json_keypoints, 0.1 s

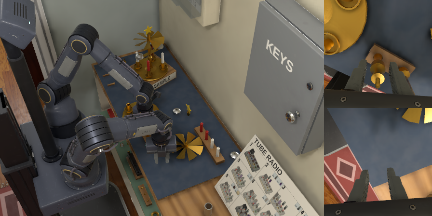R 362 -262 135, 0 1 -100, 94 -34 0, 29. L 383 -42 74, 0 0 -100, 42 -91 0, 36. Base. Camera 34 -1103 1386, 26 64 -73, 92 -40 -3
{"right": {"points": [361.4, -262.5, 254.5, 338.4, -253.4, 134.5, 384.9, -270.2, 134.5]}, "left": {"points": [383.4, -41.8, 193.8, 394.7, -67.2, 73.7, 370.9, -16.0, 73.9]}, "base": [0.0, 0.0, 0.000]}

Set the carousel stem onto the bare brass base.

{"right": {"points": [361.3, -262.4, 254.5, 338.3, -253.5, 134.5, 384.7, -270.3, 134.5]}, "left": {"points": [382.8, -42.0, 192.5, 394.2, -67.5, 72.4, 370.5, -16.3, 72.6]}}
